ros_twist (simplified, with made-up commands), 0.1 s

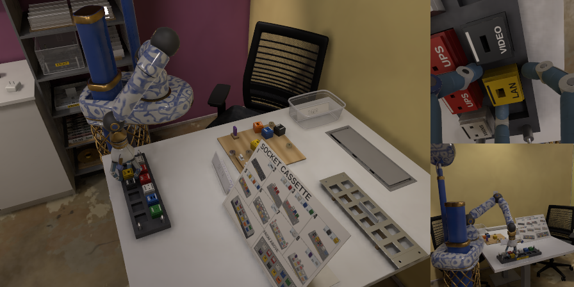R 63 -385 44, 3 -2 -100, -98 22 -3, 52, tips 0 -34 146, 30 17 147, -30 17 146. Base. Camera 578 -1227 962, -15 75 -64, 98 18 -2

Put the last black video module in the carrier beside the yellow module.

twist: {linear: {x: 0.000, y: 0.000, z: 0.040}, angular: {x: 0.00, y: 0.00, z: 0.00}}
gripper: {position: 0.054}
thumb: {thumb_x: 0.000, thumb_y: 0.000, thumb_z: 0.000}
index: {index_x: 0.000, index_y: 0.000, index_z: 0.000}
middle: {middle_x: -0.003, middle_y: 0.002, middle_z: 0.010}
cmd_vel: {linear: {x: 0.000, y: 0.000}, angular: {z: 0.00}}
